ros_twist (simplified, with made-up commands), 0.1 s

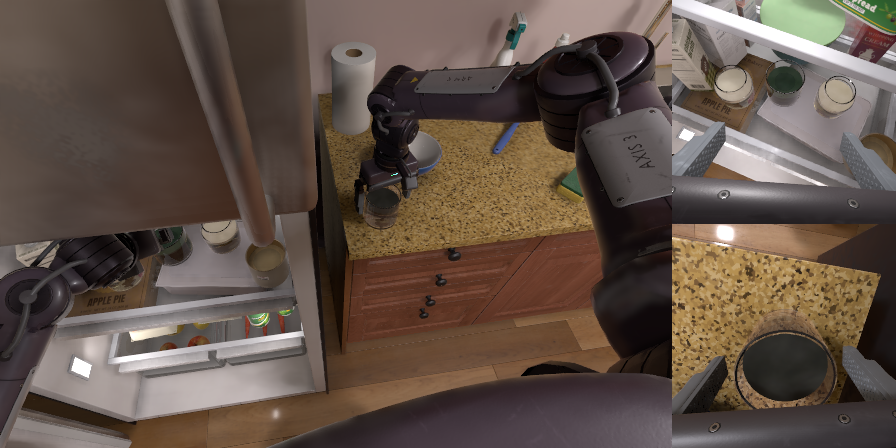R 587 -305 253, 0 0 -100, -5 100 0, 110. L 587 204 321, 64 8 -77, 12 -99 -1, 110. Camera 127 -25 877, 56 -20 -81, -34 -94 0

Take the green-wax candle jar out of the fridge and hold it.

right_twist: {linear: {x: 0.000, y: 0.000, z: 0.000}, angular: {x: 0.00, y: 0.00, z: 0.00}}
right_gripper: {position: 0.110}
left_twist: {linear: {x: 0.000, y: 0.000, z: 0.000}, angular: {x: 0.00, y: 0.00, z: 0.00}}
left_gripper: {position: 0.110}
